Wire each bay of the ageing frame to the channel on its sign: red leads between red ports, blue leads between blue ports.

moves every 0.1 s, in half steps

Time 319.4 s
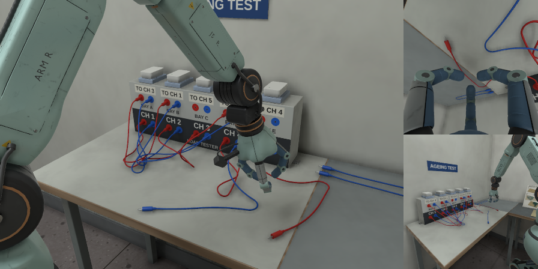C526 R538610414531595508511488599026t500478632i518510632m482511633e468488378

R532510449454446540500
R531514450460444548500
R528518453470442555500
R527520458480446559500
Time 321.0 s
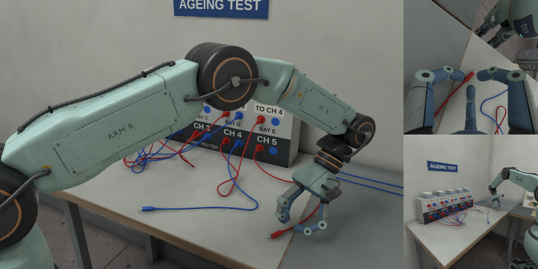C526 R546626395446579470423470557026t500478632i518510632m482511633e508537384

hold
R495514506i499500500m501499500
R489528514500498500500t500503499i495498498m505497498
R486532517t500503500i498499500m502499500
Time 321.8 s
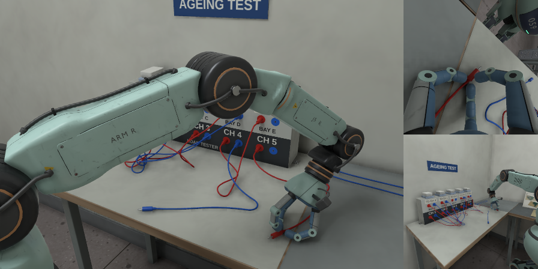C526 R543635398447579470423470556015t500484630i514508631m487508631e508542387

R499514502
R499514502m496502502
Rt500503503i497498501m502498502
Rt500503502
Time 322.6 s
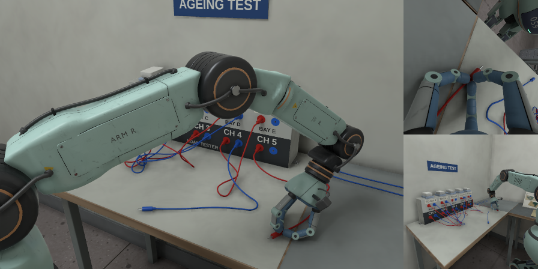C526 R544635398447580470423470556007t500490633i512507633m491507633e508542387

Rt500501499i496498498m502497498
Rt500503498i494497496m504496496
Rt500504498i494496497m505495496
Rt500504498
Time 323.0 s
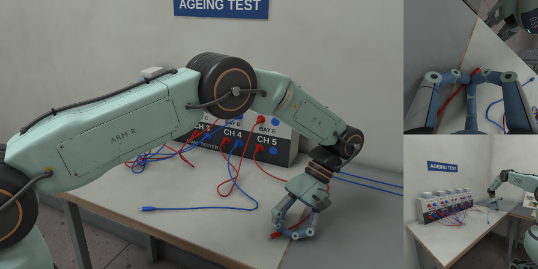C526 R544635398447579470423470556004t500490632i509505631m492507633e508542387

Ri495497498m505495495
Ri497498499m504495496
hold
Rt500504498i498499500m505495496
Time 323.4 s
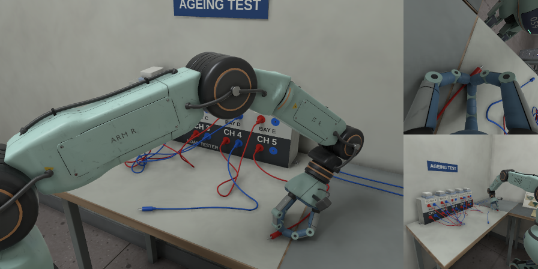C526 R544635398447580470423470556001t500491632i506504629m492507633e508542387

hold
Rt500505497i497498499m506494495
Ri496498498m507493494
Rt500506496i495497497m508493493
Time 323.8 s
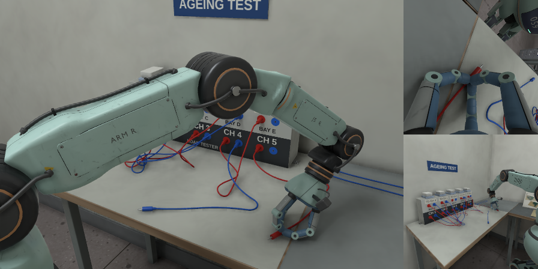C526 R544635398447580470423470556001t500491632i506503630m493507633e508542387

hold
R496502499t500507495i494497496m509492492
R496484499
R496458499500504500500t500508495i493496495m511491491
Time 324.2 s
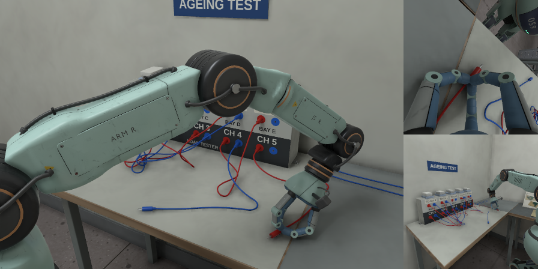C526 R543633399447579470423469556001t500491632i506503629m493507633e507541387

R494432501504512495500
R487420510507530488500
R469424529514556480500t500509494i492496495m511491490
R450430547518576476500i492495494m512491490
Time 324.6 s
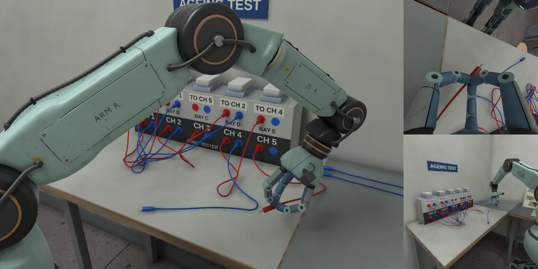C526 R539617403451587492440473575001t500491633i506503630m493506633e501522382

R436436561518584476500t500511493i490494493m513490488
R427442572517586480500t500512492i489494491m515489486
R422448578514586486500t500513491i488493490m516489485
R419450586515586489500m516488485
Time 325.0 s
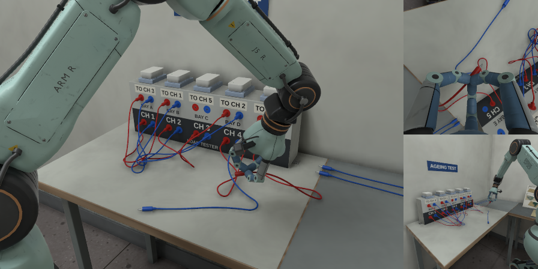C526 R526607418468592524484469594000t500492633i505503630m493507634e481496377

R414452592516586493500
R414458592517580498500
R415462596519578502500
R417464597519574505500
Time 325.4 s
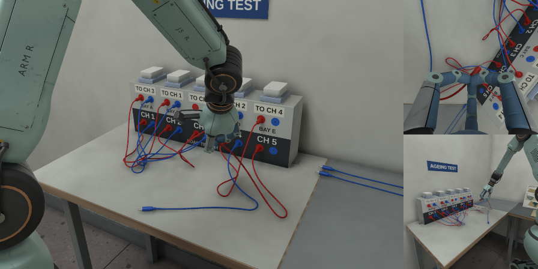C526 R508597439494588548539458582000t500492633i506503630m493507634e459483373

R417466600521572509500
R419470601523570513500
R421476606522572518500
R428480606522572521500
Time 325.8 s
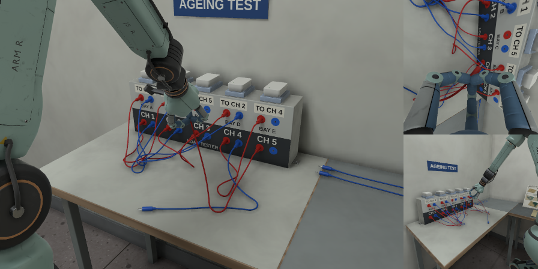C526 R490590464519579558582455535000t500492633i506503631m493507634e448479373

R435484610525574520500
R453494607526568519500
R478508599523558516500
R500518588517540511500
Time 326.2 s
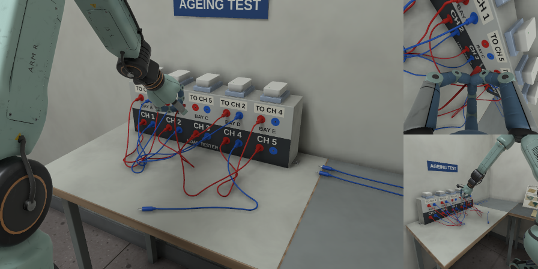C526 R483591485537573557592464486000t500492633i506503631m493507634e445484386

R513526578509518505500
R518528567504504501500
R518522551
R512514536
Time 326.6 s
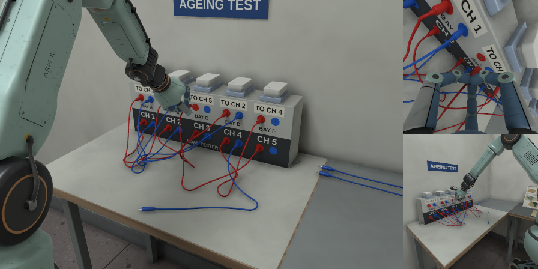C526 R486596498539572557592466481000t500492633i506503631m493507634e448492398

R504506517t500512491i488493490m515489486
Rt500509493i491495493m512490489
hold
hold
hold
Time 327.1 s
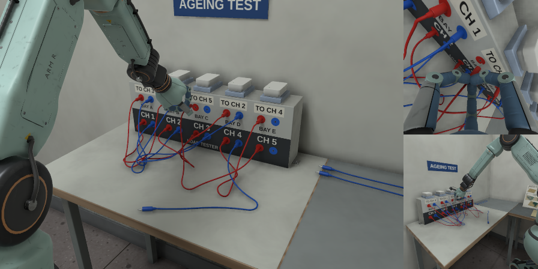C526 R487597499539572558592466481000t500492633i506503631m493507634e448493400

hold
hold
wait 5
R498506509500504500500
R496514515500506500500
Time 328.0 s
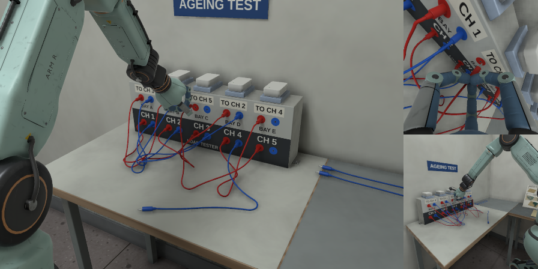C526 R486597500539572557592466480000t500492633i506503631m493507634e448494400

R501516511
R508510506
R510510503
R510510503500502500500
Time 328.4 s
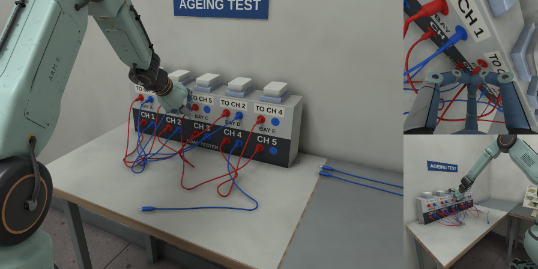C526 R488600502540572557592466479000t500492633i506503631m493507634e448496403

R509504508
R508500509
hold
R502500504t500511492i490494492m513489487
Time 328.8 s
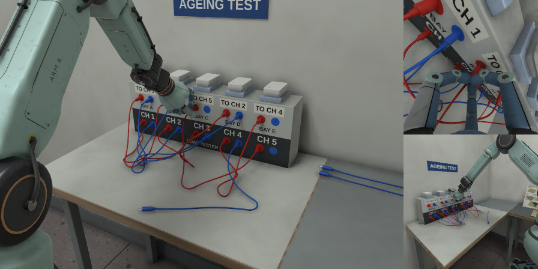C526 R489600503541572556591466478000t500492633i506503631m493507634e449497404

Rt500510493i491495493m512490489
hold
hold
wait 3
R503500500508498494500
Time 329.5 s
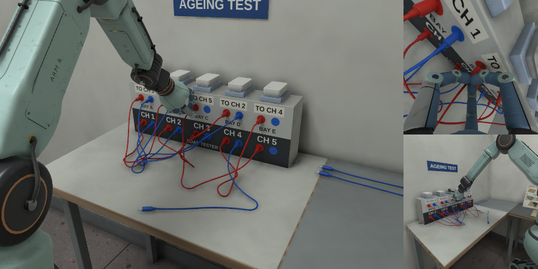C526 R489600503541571557591465478000t500492633i506503631m493507634e449497404

R504500501516496487500t500512492i489493491m514489487
R503500503523494485500t500513490i487493489m516488484
R503500505527494483500t500514490i486492488m517487483
R505500507528494482500t500515488i484491486m519486481
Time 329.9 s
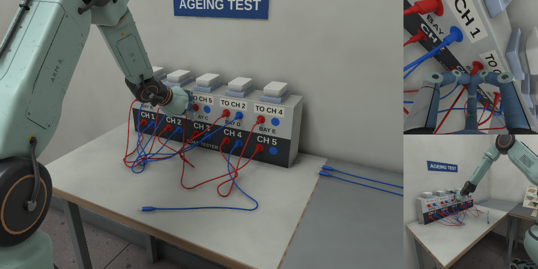C526 R490600503546555569588459475000t500492633i506503631m493507634e449498405

R504498508528492482500t500517487i483490484m520485479
R505496509528492482500
R507498511529492480500m521485478
R508498512527494483500
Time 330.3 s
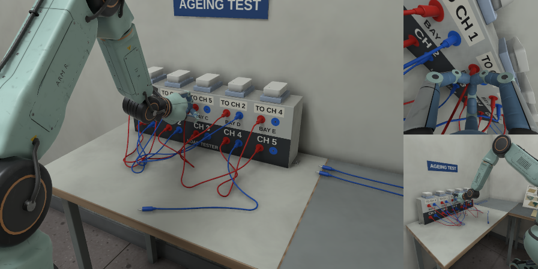C526 R490600504547534581583453472001t500492633i505503631m493507634e451503409

R509498515515498491500
R512496517
R513496521
R516496524
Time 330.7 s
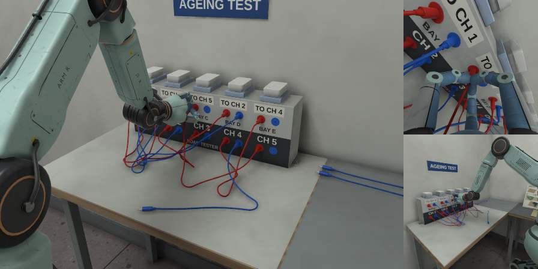C526 R490599505547530583583452471001t500491633i505503631m492507634e452505411

R520496529
R521496531
hold
hold
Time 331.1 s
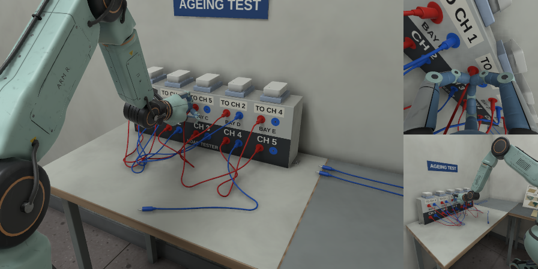C526 R490599505547531583583452471001t500491632i505503630m491507633e452505411

R515496520
R510496510
R506496502
R501496496
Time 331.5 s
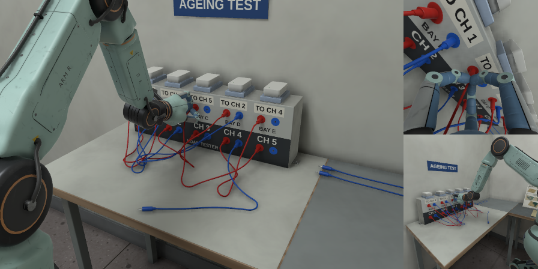C526 R490599505547530583583452470001t500491633i505503631m492506634e452505411

R501496496501500498500
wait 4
R501498498t500515487i485491485m520487480
R502500501t500506493i495497493m510493489
R500500500t500494498i507504499m497500496
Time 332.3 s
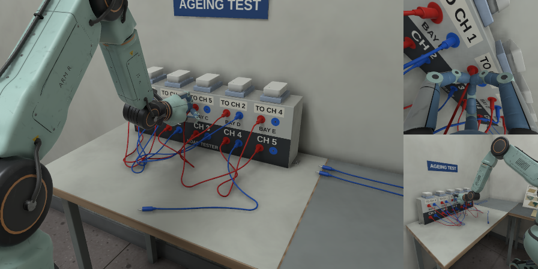C526 R490599505547529583582452470001t500491633i505503631m492506634e452505411

R498496493t500496499i507504501m497500498
R486486473t500487501i513508503m488505499
R472476449497500500500t500490501
R466470425487498497500t500493500m493504501
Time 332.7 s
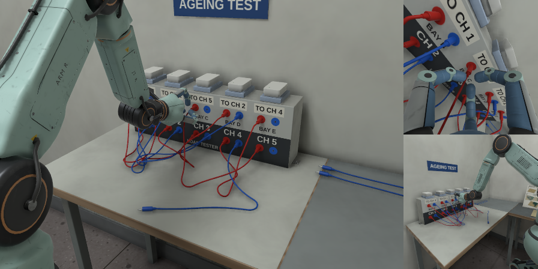C526 R487596499547530583582452470022t500480633i515509632m484509632e450500407

R473466407472494493500t500499500m498501501
R507476397451490490500i501500500
R544490394434488489500
R572504401431486495500
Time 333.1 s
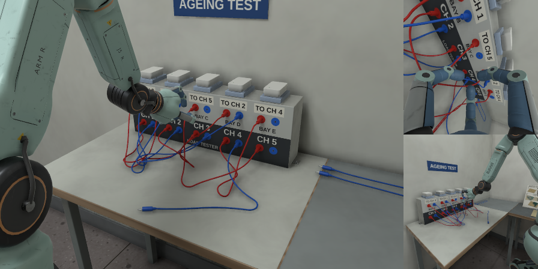C526 R488592477545552572580440494026t500479633i518510633m481511632e447485387

R584512414436486502500
R591514427445484507500
R587516442459480512500
R585520448466482513500
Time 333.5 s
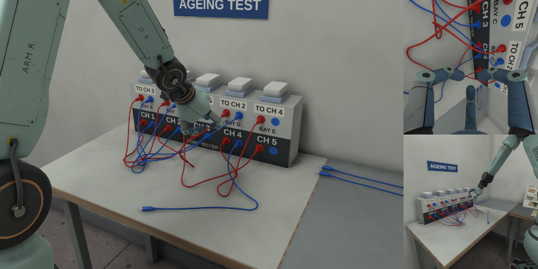C526 R504595462536577553580445524026t500479633i518510633m481511633e452482379

R574522455476484514500
R566520461481484513500
R565518465484482513500
R584526461488474518500
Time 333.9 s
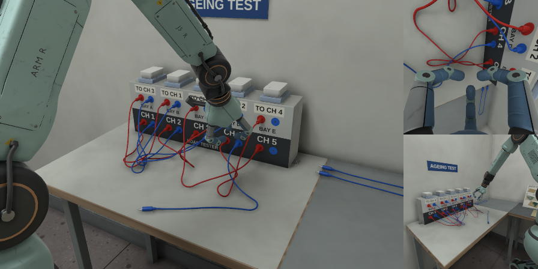C526 R520599452519589542580461545026t500479633i518510633m481511632e461486380

R605536457490464525500
R614544459500456528500
R612550465511450527500
R598556475522448523500
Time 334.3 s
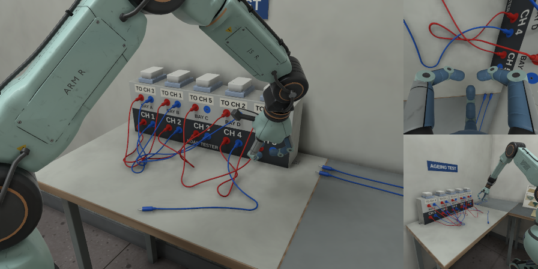C526 R540607444493591541571476566026t500479633i518510633m482511632e486504383

R581562484527448520500
R550562492524458512500
R523554501518474507500
R506532502510488503500
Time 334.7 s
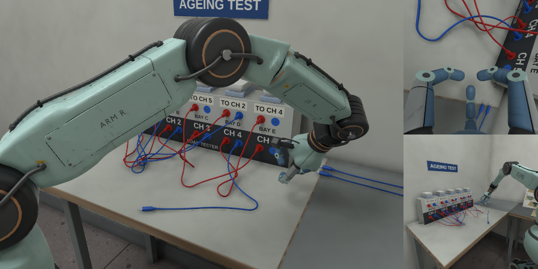C526 R554621441464580549548471583026t500479633i518510633m482511632e505529383

hold
hold
hold
hold
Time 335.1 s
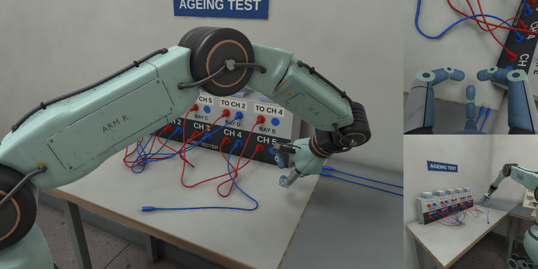C526 R554623441464579550547469583026t500479633i518510633m482511632e506531383

B501500500
B508496500
B520489500
R506504502500500500500 B533481500
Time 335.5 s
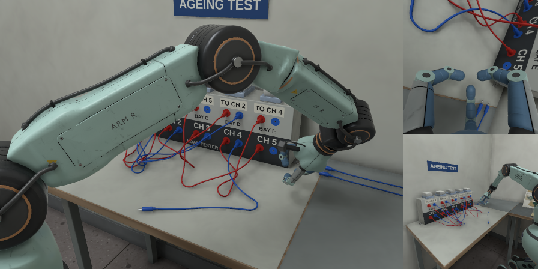C526 R559622443464579550547469583026t500479633i518510633m482511632e510531384

B543475500
B547473500
B545475500
B538479500
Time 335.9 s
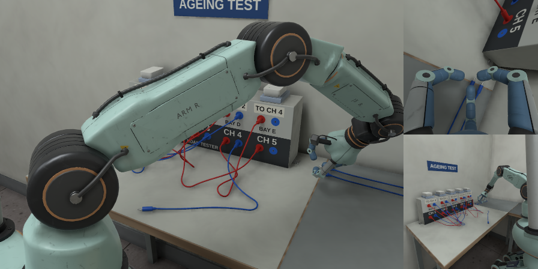C526 R581623452464579550547469583026t500479633i518510633m482511632e530531393

B528485500
B513492500
hold
hold
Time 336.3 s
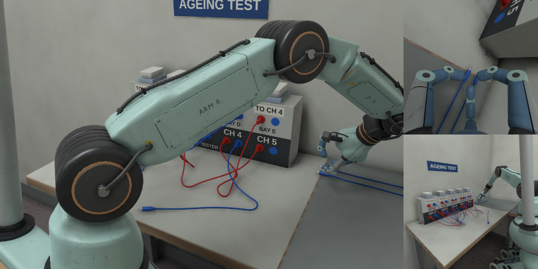C526 R587623455464579550547469583026t500479633i518510633m482511632e538531397

hold
hold
hold
hold
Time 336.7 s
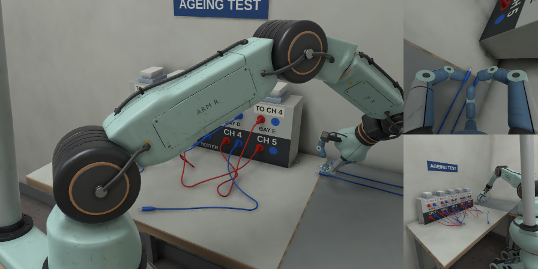C526 R586623455464579550547469583026t500479633i518510633m482511632e538531397

R510520510500494500500t500503500i498499500m502499500
R519542521500488500500t500502499i497499499m503499499
R522552526500486500500t500506497i492496496m508496496
R522548523500486500500t500502498i497498498m503498498
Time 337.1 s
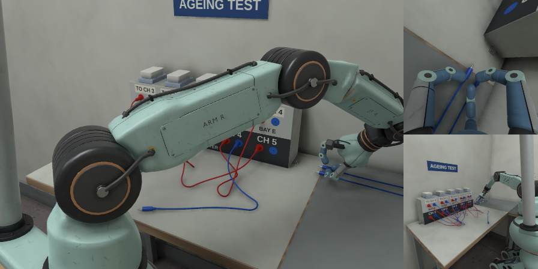C526 R590631459460579546539469587016t500483631i514508631m486508631e541543399

R513542513t500505497i493496496m507496496
R503532505t500498502i503502503m497501503
R499516502
R500514500t500496503m495503503
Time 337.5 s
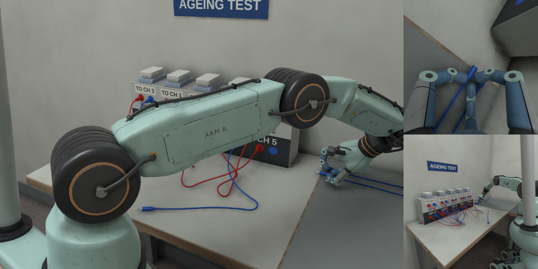C526 R591635460459579545537470588014t500485630i515509632m488507631e543553400

Rt500495504i502501501m494503503
R499514502502500501500t500502503i496497500m501499502
Rt500503502
Rt500504501m502497501
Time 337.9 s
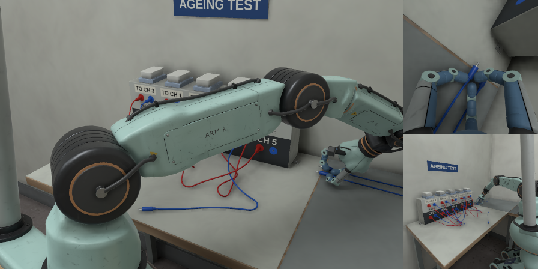C526 R591635459459579545538470588011t500487632i512507633m489509632e543553400

Rt500505500i495497500m503496500
Rm503496500
Rt500499501i499500500
Rt500502499i496498497m502496498
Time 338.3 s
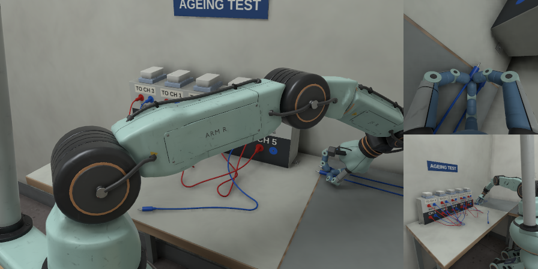C526 R591635459459579545537470588007t500489632i511506633m491507633e543553400

Rt500503498i494497496m504496496
hold
R497512503
Rt500503499i496497499m504496496
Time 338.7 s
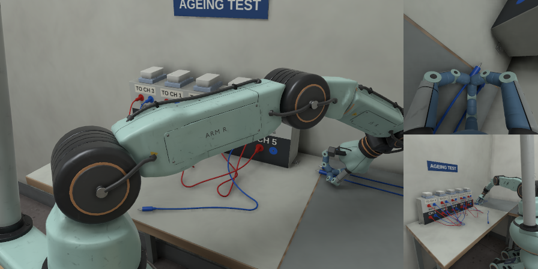C526 R591636459459579545537470588002t500490631i506504629m492507632e543553400

hold
Rt500504498i497498498m504495496
Ri496498498m505494496
Rt500505497i495498497m506494495
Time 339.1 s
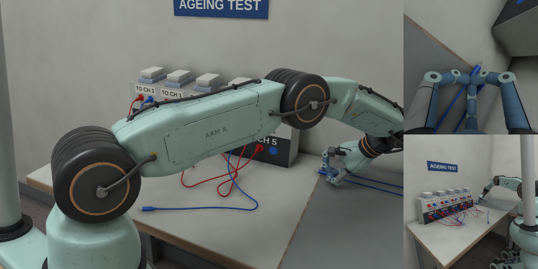C526 R591636459459579545537470588001t500491631i506503630m493507632e543553400

hold
R499508502t500506497i494497497m507493494
R499506502t500507496i494496496m508493493
R499504502i493496495m509492492
R500502500t500508495i492496494m510492491
R500496500
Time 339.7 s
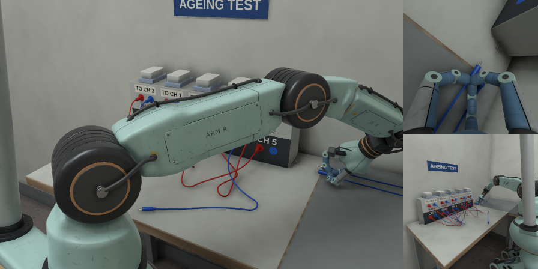C526 R591635459459579545537470588001t500491631i506503630m493507632e543553400

R498488499502498501500t500509494i491495493m511491490
R497474495500496500500
R493470484500490500500t500508496i492495495m510491492
R484480463500478500500t500508495
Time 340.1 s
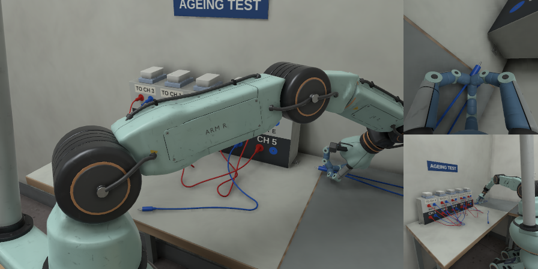C526 R591632459458579544535469588001t500491632i506503630m493507632e543550399

R478494445500470500500i492495494
R479498438500468500500t500509494i491495493m511491490
R477500437500466500500
R477500440500466500500t500510493i489494491m512490488
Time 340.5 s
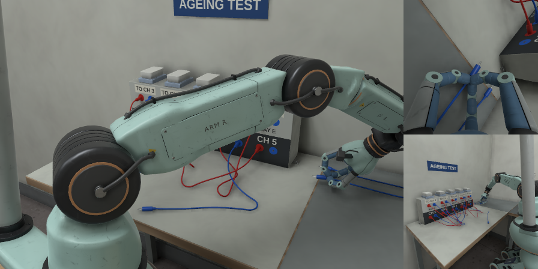C526 R585630445448579533512469594001t500491632i505503631m493507633e543546396

R477500440500466500500t500511492i488493490m514489487
R476502438499466502500t500512491i487493489m515489486
R476500438499466502500
R477500440500466500500
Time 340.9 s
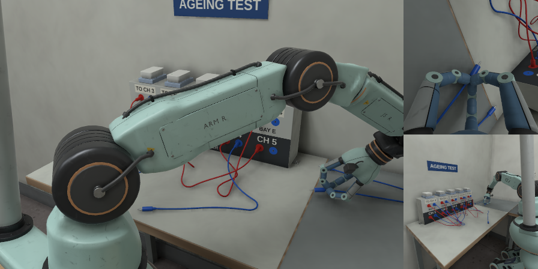C526 R580630431441579519489469594000t500492632i505503631m493507633e543542394

R476500438500466500500
R476500441497466500500
R476500441497466500500
R476500438500466500500
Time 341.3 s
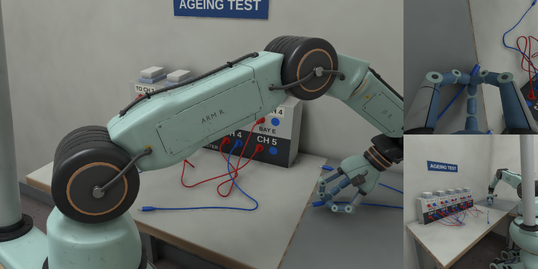C526 R574630417438579503465469588000t500492632i505503631m493507633e542536393

R476500438500468500500
R476500438498466499500
R478502448498470499500
R485512464500480500500
